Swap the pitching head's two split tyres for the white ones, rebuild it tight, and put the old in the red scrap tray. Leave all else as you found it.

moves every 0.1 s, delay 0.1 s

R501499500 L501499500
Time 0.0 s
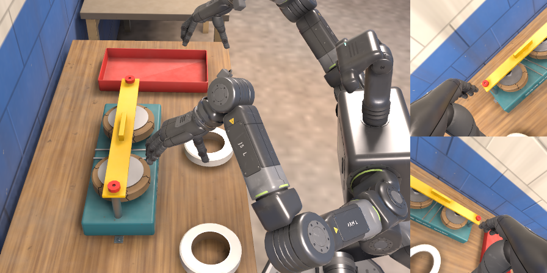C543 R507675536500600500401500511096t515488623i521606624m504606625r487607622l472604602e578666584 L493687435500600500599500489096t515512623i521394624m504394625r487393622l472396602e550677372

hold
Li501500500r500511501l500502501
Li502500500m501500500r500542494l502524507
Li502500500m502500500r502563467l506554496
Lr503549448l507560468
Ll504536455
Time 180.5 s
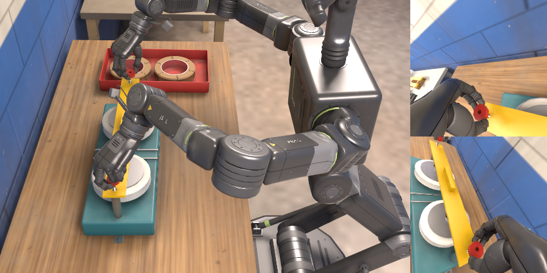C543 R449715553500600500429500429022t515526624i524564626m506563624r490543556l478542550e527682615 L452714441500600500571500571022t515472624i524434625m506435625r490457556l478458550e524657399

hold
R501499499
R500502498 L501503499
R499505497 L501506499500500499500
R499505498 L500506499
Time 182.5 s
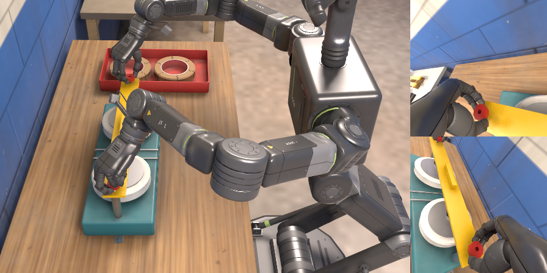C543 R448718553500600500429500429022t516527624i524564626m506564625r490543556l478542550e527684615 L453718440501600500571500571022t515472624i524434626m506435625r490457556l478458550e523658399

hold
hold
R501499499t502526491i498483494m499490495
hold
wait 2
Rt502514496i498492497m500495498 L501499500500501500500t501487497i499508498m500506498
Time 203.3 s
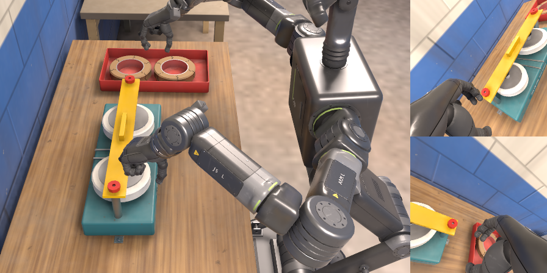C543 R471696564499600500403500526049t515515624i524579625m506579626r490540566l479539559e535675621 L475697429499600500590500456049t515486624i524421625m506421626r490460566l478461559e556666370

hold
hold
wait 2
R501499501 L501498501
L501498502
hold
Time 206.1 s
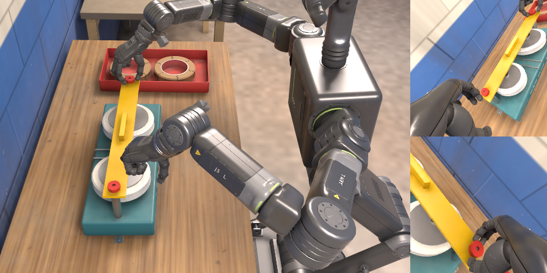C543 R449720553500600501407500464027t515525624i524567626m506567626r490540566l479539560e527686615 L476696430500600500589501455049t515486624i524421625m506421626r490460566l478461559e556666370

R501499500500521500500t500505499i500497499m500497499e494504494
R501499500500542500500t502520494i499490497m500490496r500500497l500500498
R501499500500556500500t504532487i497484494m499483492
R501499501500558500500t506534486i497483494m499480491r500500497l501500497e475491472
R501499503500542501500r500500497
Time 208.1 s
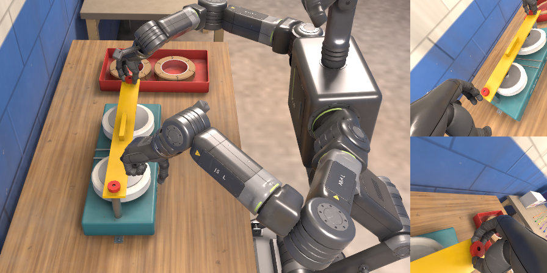C543 R448720552499600501433499574020t509530623i526562625m505566625r490543556l478542551e513683597 L476696429500600500589501455049t515486624i524421625m506421626r490460566l478461559e556666370

L502498502
hold
hold
hold
hold
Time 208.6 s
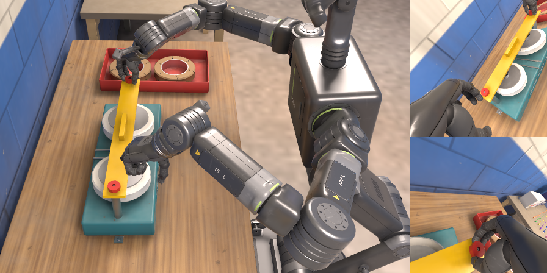C543 R449720553500600501433499574021t512529623i524565625m505564625r490543556l478542551e513683597 L476696430500600500589501455049t515486624i524421625m506421626r490460566l478461559e556666370

R501499501500502500500t518535484m500484493r500500499
R501499500500511500500e495491491
R501499500499529500500e489479478
R501499500499535500500e487476472
R500499500500525500500
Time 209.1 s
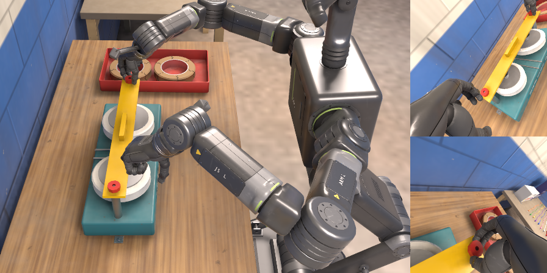C543 R449720553500600500451500587021t512529624i523565625m506564624r490543556l478542551e510677591 L476696430499600500589501455049t515486624i524421625m506421626r490460566l478461559e556666370

hold
hold
hold
Rt513520494i498488496m499490496e499496497 L493504505500493500500t500499500m500501499e493493505
Rt501502500i500499500m500499500 L484509508500486500500t500490499i500504500m500505499r500499499
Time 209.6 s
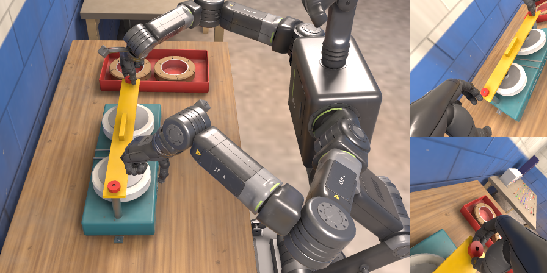C543 R449720553500600501463499593020t509529623i523565625m506564625r490543556l478542551e509676589 L476696430500600500589501455049t515486624i524421625m506421626r490460566l478461559e556665370

Rt500499500i500501500m500501500e500493498 L477513512500481500500t500497500i500502500m500502500
Rt501499500i499502500m500501500 L476513512500480500500t500493500i500504500m500503500
Rt502498500i499502500m500502500 L476514513500480500500t501482497i499510499m500509498r500500497l501500498
Rt502498500i500502500m500502500 L476514512500480500500t500497500i500502500m500502500r500501500l501500500
Rt504492501i500508500m500508500r500499502l500499501 L476514512499480500500t500508501i500497501m500498501r500500501
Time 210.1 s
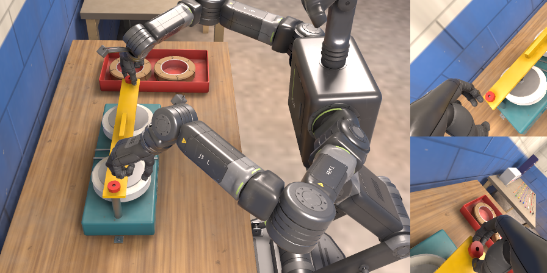C543 R449720553500600500464499593026t508526623i523567626m506567625r490543556l478542551e509674589 L464703435500600500599500485025t516470623i523430625m506429624r490460564l479461558e544661378

R501497501t505496501i500506500m500504500r500497503e500493498 L477514512499479501500i501495501r500500502
R501487501t504493500i500510499m500507500r500499505l501498505e502483498 L479515511500479501500
R502475501500499500500t503493500i500508500m500507500r500499504l501499503e504472497 L482517509500480501500e476496522
R504471501500492500500t502494500i500505500l501498504e508470503 L489519506500483500500e481498518
R506474502500485500500i500501500r500500502l500499504e513471511 L495520504500487500500e486501513
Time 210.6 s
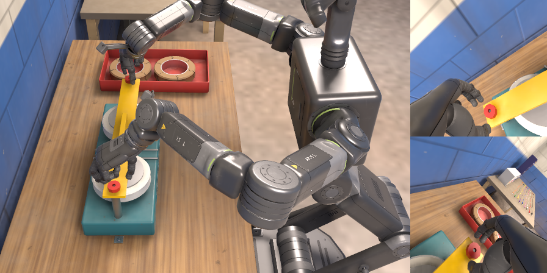C543 R449714553500600500463500593047t514516624i523580625m506578625r490541561l478540555e511665589 L453711440500600500598500519041t515482624i524425626m506425625r490460566l479461559e533659388

R510480505500481500500r500500502e517477519 L499520501500492500500
R514484508500480500500r500500502l500500503e519483524 L501518500t500496500i500504500m500503500
R517486509500480500500r500500502 L501511501t500494500i500506500m500505500
R519487510500480500500r500500502 Lt500494500i500506500m500505500
R520488511500480500500r500500502 Lt500495500i500507500m500505500
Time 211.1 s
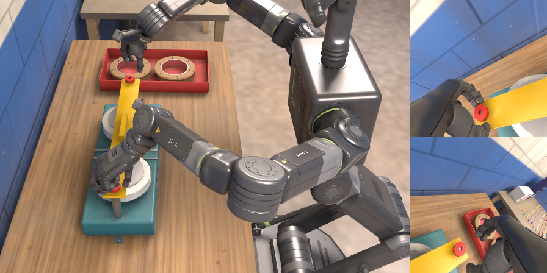C543 R454706556500600501436499577050t514514624i523579625m506579625r490541564l478539560e520658601 L453720440500600500596500528033t515477625i524429626m506429625r490460566l479461559e530661389

R520488511500480500500 Lt500496500i500507500m500505500
R520488511500480500500 Lt500496500i500507500m500505500
R519488510499480500500 Lt500494499i499505499m500503499
R520488511500480500500 Lt501479494i498511496m500509496r500500498l500500498
R520488511500480500500 L502500500500503500500t503467486i497517493m500515493r500500497
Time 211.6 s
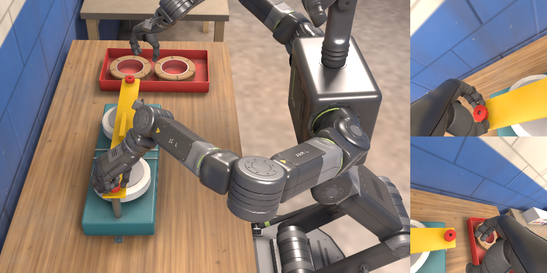C543 R464701561500600500414499551050t514514624i523579625m506579625r490541566l478539560e532660614 L453720440500600500596500528025t515474625i524434626m506433626r490460566l479461559e530661389

R519488510500481500500 L502499500500519500500t504464484i497520492m499517492r500500497l501500497
R517490508500483499500 L501499500500537500500t504464484i497521492m499518492r500500497
R511493505500489499500 L501499500500547500500r500500497l501500498
R505496502500495500500 L501499500500548500500t500465485i496522492r500500497l500500498e512512486
R501499501e503497501 L501499502501535500500t496466485i496522492m501515493r500500497l500500498
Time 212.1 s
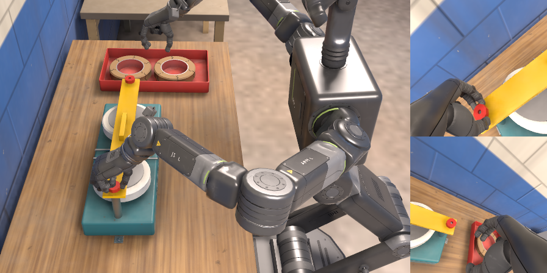C543 R471696564500600501404500526050t514514624i523579625m506579625r490541566l478539560e540662622 L453720440500600499598500482019t524470624i525434625m504437624r490460561l479461555e536666382

L502499503501518500500t491467485i497523492m501513494r500499497l500500498
L503498504500506500500
Lt486467485m501511495r500499498l500499498
Lt485467485r500499498
Lt484467485
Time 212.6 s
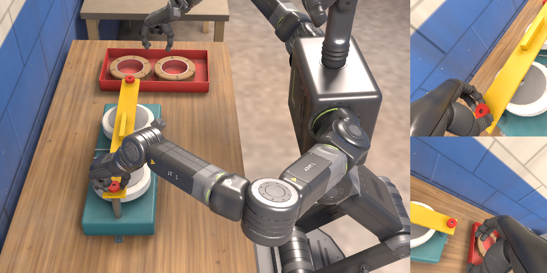C543 R471696564500600501403499526050t514514624i523579625m506579625r490541566l478539560e541661622 L452720439500600500592500461017t528469623i525435626m504439624r490459557l478460552e537666381

hold
Lt482467484m502512494r499499499l500499499
R502499502
hold
Lt485467484i496518493r500499500
hold
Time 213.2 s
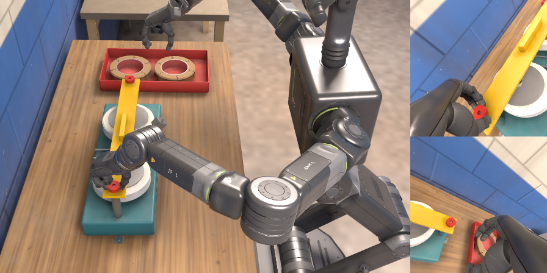C543 R471697565500600500404500526050t514514624i523579625m506579625r490541566l478539560e541662622 L453720441500600500592500461018t522470624i525437625m506436625r490458556l478458551e536666382

hold
L501499500500518500500
L501499500500534500500e495522499
L501499499501533500500
L501499499501519500500
Li497514495m500517492
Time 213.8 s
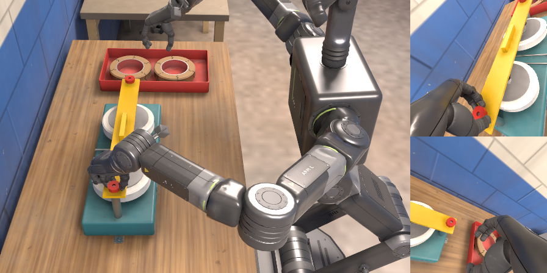C543 R471697565500600500404500526050t514514624i523579625m506579625r490541566l478539560e541662622 L453720441500600500574500433016t522469623i524439625m505435625r490457556l478458551e535672381

hold
hold
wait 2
R500499498
R500499497
hold
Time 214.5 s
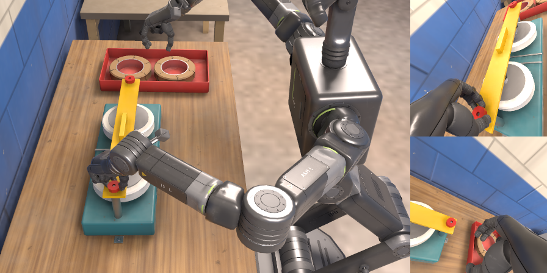C543 R471697565500600500404500526050t514514624i523579625m506579625r490541566l478539560e541662622 L453720441500600500573500431016t523469623i524439625m504435625r490457556l478458551e535673381

hold
hold
L500499497499517500500
L500499497499531500500
L500499498500528500500
L498498496500514500500t492476490i499508497m500514494
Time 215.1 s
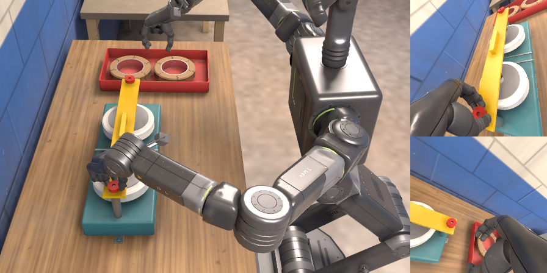C543 R471696565500600500404499526050t514514624i523579625m506579625r490541566l478539560e541662622 L454720441500600500554499416012t523466623i523442624m505436625r490457556l478458551e532676384

Lt496494498i500501500m500504499
Lt501503501i501497501m499499501
Lt499504500i500496500m499498500
Lt498504500i500496500m499498500
Lt497503500i500497500m500497500
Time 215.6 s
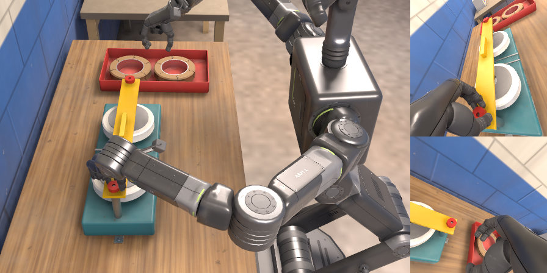C543 R471697565500600500404500526050t514514624i523579625m506579625r490541566l478539560e541662622 L453720441500600500548500412018t527469623i524438625m504433625r490457556l478458551e531676384

Lt496507501i500493500m500495500r500501501l500501501
Lt491513501i500487500m501491500r500503503
Lt488514501i500490500m502493500r500502506l501502505
Lt492508501m502497500l501501504
Lt497501500r500500503
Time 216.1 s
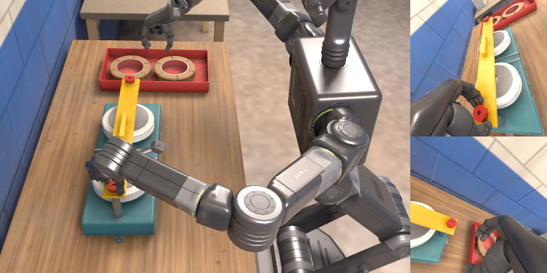C543 R471697564500600500404500526050t514514624i523579625m506579625r490541566l478539560e541662622 L453720440500600500548500412043t516483624i524425625m506424625r490460561l478460554e531676384

Lt500498500r500500502l500500502
Lr500500502
Lr500500502l500500502
Lr500500502
Lr500500502l501500502
R502499501 L500499499
hold
Ll500500501
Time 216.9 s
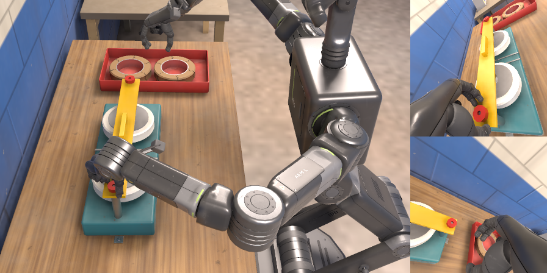C543 R471697565500600500404500526050t514514624i523579625m506579625r490541566l478539560e541662622 L453720440500600500548499412042t515482624i524424625m506425625r490460566l479461559e531676384

hold
hold
L501488500t500504500i500496500m500496500
L502476500500499500500
L505468499500493501500
L511470496500486500500
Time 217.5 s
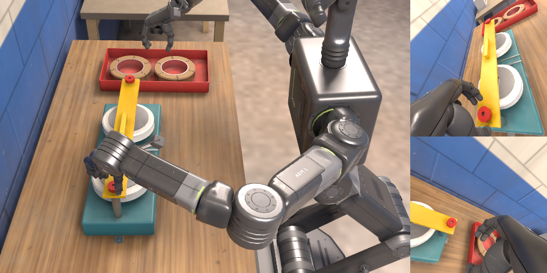C543 R471697565500600500404500526050t514514624i523579625m506579625r490541566l478539560e541662622 L453713440500600500551499414049t515485624i524421625m506421625r490460566l479461560e532673384

L519474492500482500500
L525478488500480500500
L529482487500480500500
L530482486500481500500e532492481
L531482486500481500500e530492484
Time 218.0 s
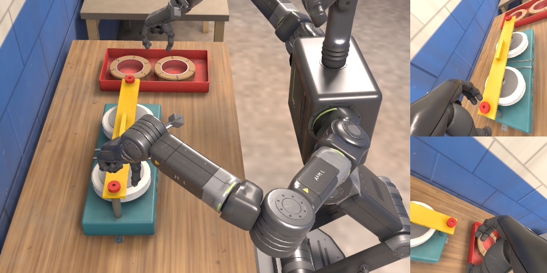C543 R471696565500600500404500526050t514514624i523579625m506579625r490541566l478539560e541662622 L464703435500600500575500434050t515486624i524420625m506421625r490460566l479461560e545669375

L530483487500481500500e529493486
L526485489500483500500
L521488491500487500500
L513492495500493499500
L505496499500497499500
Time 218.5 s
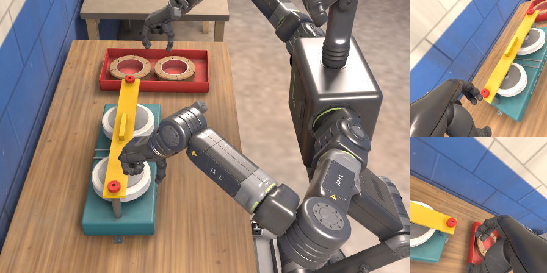C543 R471697565500600500404500526050t514514624i523579625m506579625r490541566l478539560e541662622 L475696430500600500589500455050t515486624i524420625m506421625r490460566l479461560e555667370

L501499500
hold
L501499500
hold
hold
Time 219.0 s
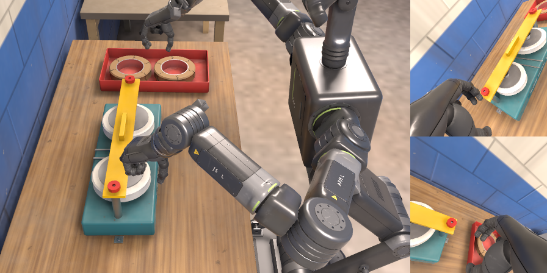C543 R471697565500600500404500526050t514514624i523579625m506579625r490541566l478539560e541662622 L475696430501600500590499455050t515486624i524420625m506421625r490460566l479461560e555667370

hold
hold
hold
hold
hold
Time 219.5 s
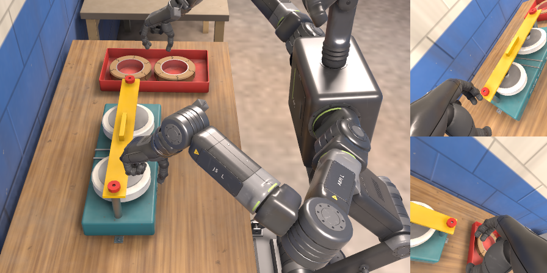C543 R471697565500600500404500526050t514514624i523579625m506579625r490541566l478539560e541662622 L475696430501600500589499455050t515486624i524420625m506421625r490460566l479461560e555667370

done
